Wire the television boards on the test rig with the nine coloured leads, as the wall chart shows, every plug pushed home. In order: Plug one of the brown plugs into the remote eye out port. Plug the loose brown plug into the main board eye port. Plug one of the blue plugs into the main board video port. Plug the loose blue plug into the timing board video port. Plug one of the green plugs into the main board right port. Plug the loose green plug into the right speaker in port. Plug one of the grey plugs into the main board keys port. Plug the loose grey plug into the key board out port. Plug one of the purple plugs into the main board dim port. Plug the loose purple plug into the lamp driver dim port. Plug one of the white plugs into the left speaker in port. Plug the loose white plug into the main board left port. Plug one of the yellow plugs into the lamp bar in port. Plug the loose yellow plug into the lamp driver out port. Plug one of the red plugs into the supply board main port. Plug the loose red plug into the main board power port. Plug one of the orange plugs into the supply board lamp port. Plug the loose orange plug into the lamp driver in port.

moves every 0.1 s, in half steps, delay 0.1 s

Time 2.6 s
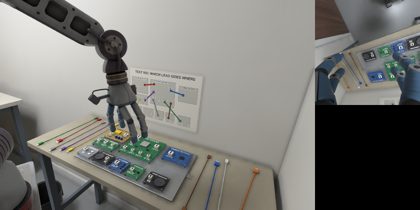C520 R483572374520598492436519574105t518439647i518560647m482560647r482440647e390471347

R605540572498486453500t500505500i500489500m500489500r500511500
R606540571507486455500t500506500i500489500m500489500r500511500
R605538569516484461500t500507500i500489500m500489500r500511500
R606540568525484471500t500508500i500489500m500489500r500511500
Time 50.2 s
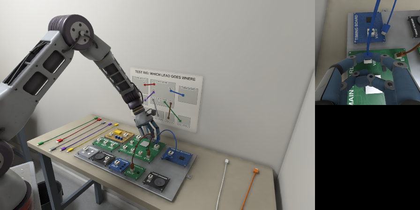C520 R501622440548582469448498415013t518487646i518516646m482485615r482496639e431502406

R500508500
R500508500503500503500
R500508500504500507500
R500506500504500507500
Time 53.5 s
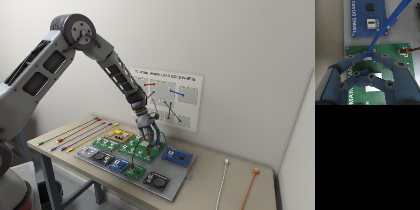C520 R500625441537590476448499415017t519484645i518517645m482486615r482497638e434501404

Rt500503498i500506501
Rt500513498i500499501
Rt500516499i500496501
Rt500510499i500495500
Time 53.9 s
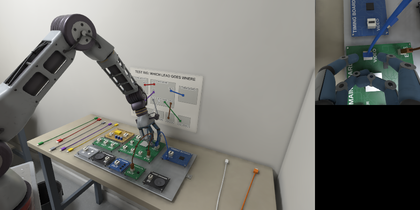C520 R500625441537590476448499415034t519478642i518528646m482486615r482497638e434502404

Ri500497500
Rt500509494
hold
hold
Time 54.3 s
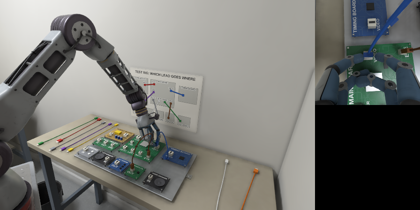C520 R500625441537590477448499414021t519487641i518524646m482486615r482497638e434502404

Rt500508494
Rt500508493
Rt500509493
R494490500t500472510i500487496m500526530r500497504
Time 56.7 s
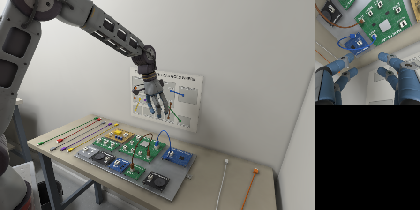C520 R507581435528596500466509594048t518465647i518530646m482530646r482470647e423482378

R507500466532598511500t500503500i500503501m500503501r500497501
R506502468529598514500t500493502i500519505m500518505r500482505
R503504468529598514500i500510502m500510502r500490502
R501506469526596514500
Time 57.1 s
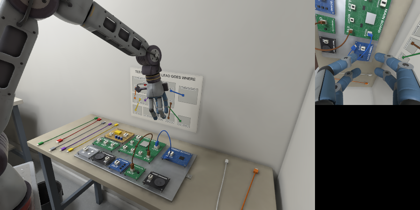C520 R508581428522597505533488594038t518471646i518525645m482525646r482475646e424482374

R500504470525596515500
R498506474525598518500
R494504476525598518500
R494504479523598519500
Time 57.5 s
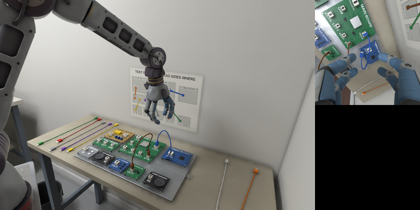C520 R508582423516598510585481549046t518469646i518531646m482531647r482469647e425481370

R494504479522598521500
R495504483520598522500
R494502484520598522500
R495502488519596523500
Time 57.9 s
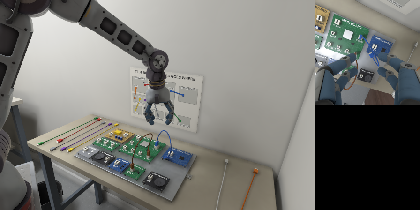C520 R507582419511598517598492482046t518469646i518531646m482531647r482469647e425480367

R496500490520596525500
R497500494519596526500
R499498493519598529500
R500498494517596530500
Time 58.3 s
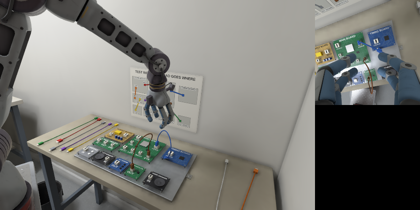C520 R506582417507597524565514425046t518469646i518531646m482531647r482469647e425480365

R503496494517596530500
R507496496517596530500
R510496496519596532500
R512496495518594535500
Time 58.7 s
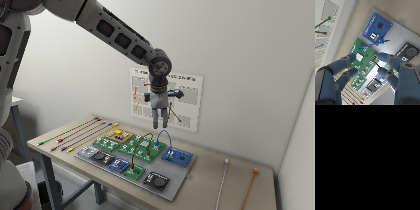C520 R507582416505595532500532405046t518469646i518531646m482531647r482469647e425479363

R514494492517594536500
R516508494515592540500
R517530495514590544500
R518568499509580546500
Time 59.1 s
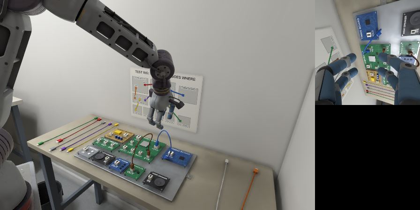C520 R509581415505592540436534431046t518469646i518531646m482531647r482469647e427480361

R517600501502568547500
R517614504500548541500
R514602503497530530500
R513578502498514518500
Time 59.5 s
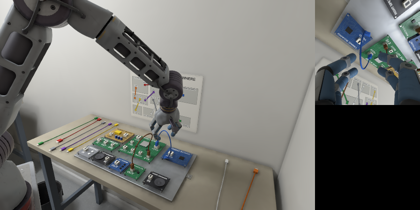C520 R513599415496590542405509471046t518469646i518531646m482531647r482469647e441488364

R510554502498506510500
R507534502498500504500
R501514501499500501500
R500504500
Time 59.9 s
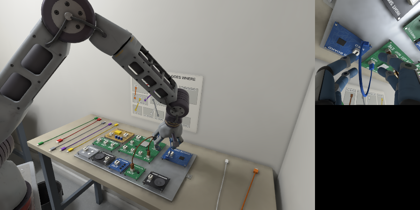C520 R515611415490590541403500477046t518469646i518531646m482531647r482469647e450495367

R500498500
hold
R500502500t500501500i500498500m500498500r500502500
R500512503493496498500t500504500i500495500m500495500r500505500
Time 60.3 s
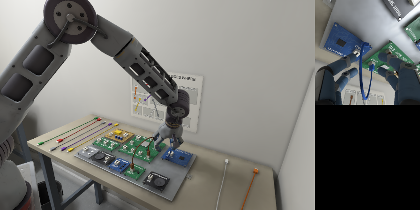C520 R515612416490591541403499477046t518469646i518531646m482531647r482469647e451495367

R503522506486494497500
R504532507482492495500t500504500i500495500m500495500r500505500
R505536506480492494500t500501500i500499500m500498500r500502500
R503540506485492495500t500509498i500487496m500487496r500513496
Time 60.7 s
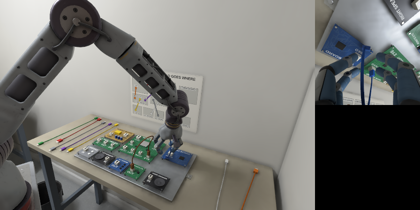C520 R515617416491594532404500473036t518473646i518526646m482526647r482474647e452497370

R501536504489494497500t500501500i500499500m500499500r500501500
R500528500t500502500i500496499m500496499r500505499
R500516500t500498501i500505502m500505502r500495502
R500508500
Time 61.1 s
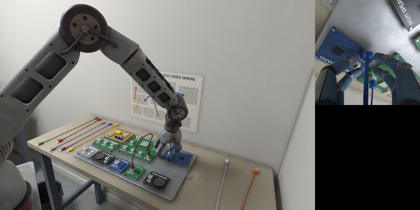C520 R516623417491596526405499470029t518476646i518521645m482521646r482480646e454500374

hold
hold
hold
hold
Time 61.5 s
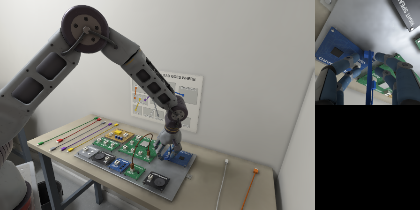C520 R516624417492596526405500470032t518476646i518524647m482524647r482476647e455500374

hold
hold
R499500496510506502500
R499502493518510505500
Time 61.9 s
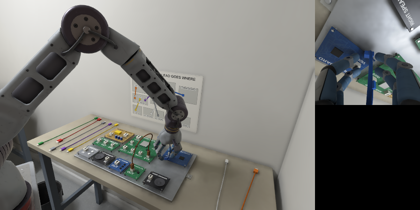C520 R516624417492596526404500470032t518476646i518524647m482524647r482476647e455500374

R500502489518510505500
R500502494513508502500
R500500497
R500500500503502500500
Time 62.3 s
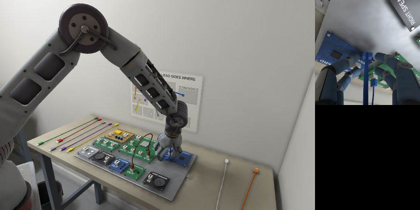C520 R515624416491593537403500477032t518476646i518524647m482524647r482476647e456500370

hold
R500500500
hold
R500502494507504502500t500503500i500497500m500496500r500504500
R499504487521512505500t500506500i500493500m500493500r500507500
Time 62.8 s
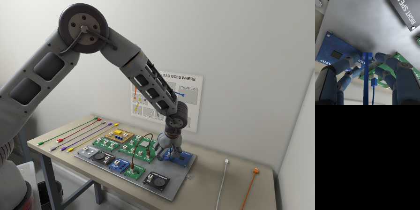C520 R515624416491592537403500477032t518476646i518524647m482524647r482476647e456500370

R499504484524514505500t500509500i500490500m500490500r500511500
R499502490514508503500t500509500i500495500m500495500r500506500
Rt500504500i500495500m500495500r500506500
Rt500505498i500489496m500490496r500510496
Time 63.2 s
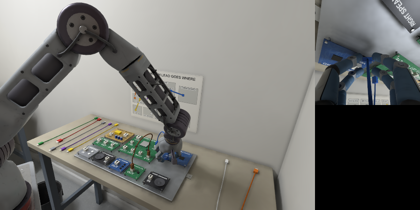C520 R515624414492587549401500484018t518484647i518517647m482516647r482485647e458500366

Rt500519491i500469484m500471485r500529485
Rt500531481i500456469m500459471r500541470
Ri500458471m500467476r500533475
Rt500517491i500478487m500472483r500528482
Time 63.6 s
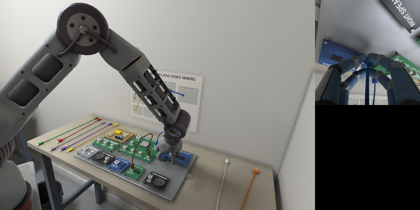C520 R515624414492587549401500484000t518495642i518501640m482505642r482495643e458501366

Rt500511495i500485494m500480490r500520490
Rt500492504i500511507m500507504r500492504
Rt500497502i500506504m500502502r500498502
Rt500496502i500510505m500506503r500493503
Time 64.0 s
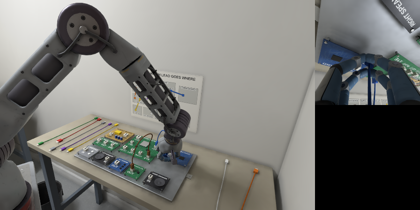C520 R515624414492587549401500484000t518492644i518502642m482506644r482495644e458501366

hold
hold
hold
Rt500499500i500501500m500502500
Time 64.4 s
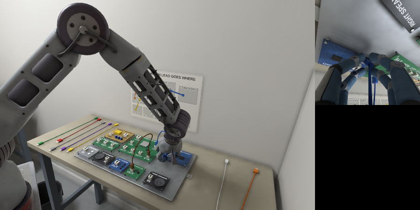C520 R515624414492587549401500484007t518488646i518511646m482511646r482489647e458501366

Rt500496500i500505500m500505500r500496500
Rt500492500i500508500m500508500r500492500
Rt500490500i500511500m500511500r500489500
Rt500490500i500510500m500510500r500490500
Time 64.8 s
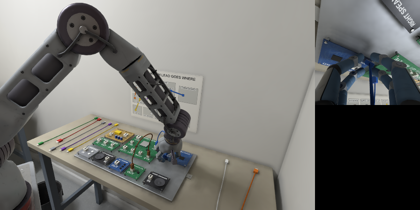C520 R515624414492587549401500484015t518484646i518515647m482515646r482485647e458501366

Rt500494500r500493500
hold
hold
hold
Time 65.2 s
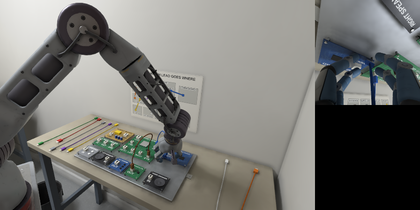C520 R515624414492587549401500484033t518475646i518525647m482525646r482476647e458501366

hold
R497498508490500498500
R494496517483500496500
R492496521480500496500
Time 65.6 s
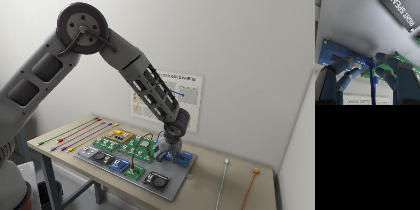C520 R515624414492589545401500484034t518475646i518525647m482525646r482475647e457500366

R495498515485500498500
R497498508490500498500
hold
R500500500
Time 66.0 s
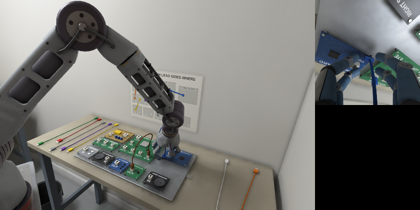C520 R514624417494593537401500484034t518475646i518525647m482525646r482475647e454499371

hold
hold
hold
R500500500504510502500
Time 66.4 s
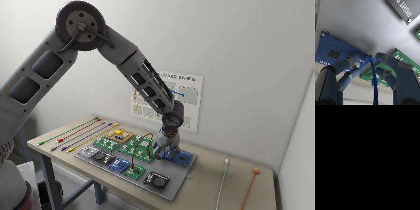C520 R514624417494593537401500484034t518475646i518525647m482525646r482475647e454499371

R500498503508518506500
R500496503511526509500
R500498503511526509500
R499498501510524507500
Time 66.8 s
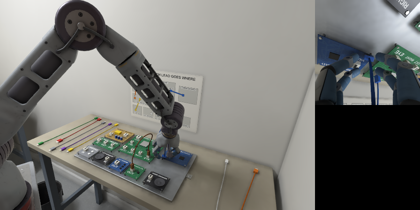C520 R514623418495590543400496497034t518475646i518525647m482525646r482475647e454499370

R500498503507518505500
R499498501504510502500
R500500500
hold
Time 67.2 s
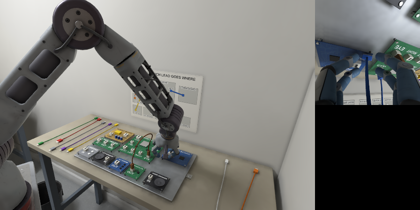C520 R514623418498588547400494507034t518475646i518525647m482525646r482475647e454498368

hold
hold
Rt500503500i500496500m500497500r500504500
R500498503t500506500i500493500m500493500r500507500
Rt500509500i500490500m500490500r500510500
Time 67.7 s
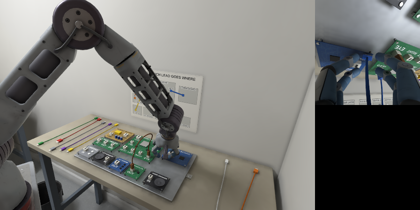C520 R514623418498588547400494507031t518476646i518524647m482524646r482476647e454498368

Rt500508500
Rt500509497i500485495m500486495r500515495
Rt500522490i500468483m500469484r500532483
Rt500533479i500453466m500457468r500544467
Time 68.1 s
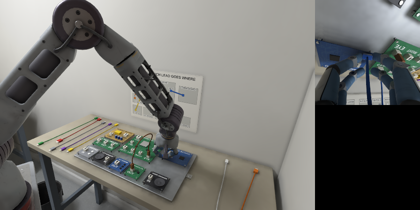C520 R514623418498588547400494507016t518484646i518516646m482511644r482489645e454498369

Rt500535477i500452463m500463470r500537469
Rt500536476i500452463m500463471r500537470
Rt500535478
hold
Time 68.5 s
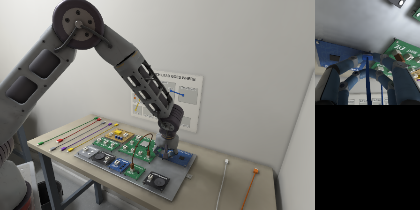C520 R514623418498588547400494507013t518486645i518515645m482505641r482496641e454498369

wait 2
Rm500503502r500498502
Rm500517505r500483505
Rm500517505
Rm500516503r500484503
Rr500490501
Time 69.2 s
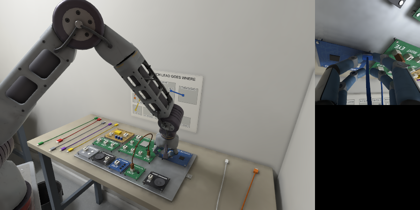C520 R514623418498588547400494507013t518486645i518515645m482516645r482485645e454498369

hold
hold
hold
hold
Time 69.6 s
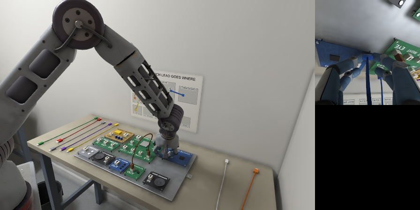C520 R514623418498588547400494507013t518486645i518515645m482524646r482476646e454498369

R499480501497492494500
R497462503493480487500
R501448507485462478500
R508454512477446472500
R516468515470438470500
